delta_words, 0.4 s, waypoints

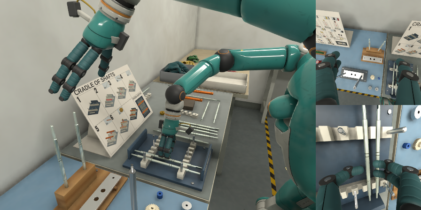R 39 512 619, -11 95 -28, -36 -30 -88, 18, tips 0 -18 129, 12 17 130, -12 17 130. L -154 144 421, -51 86 10, 28 5 96, 126, tips 0 75 146, 12 -74 146, -12 -74 146. Base. Camera 554, 0 43 90, 100 -1 0

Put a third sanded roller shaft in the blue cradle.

R right 18 up 46 away 36 tipaway 1 cw 6 tipright 2 open 2t500500500i500501500m500500500 L right 0t500499500i500500500m500500500 B500500500
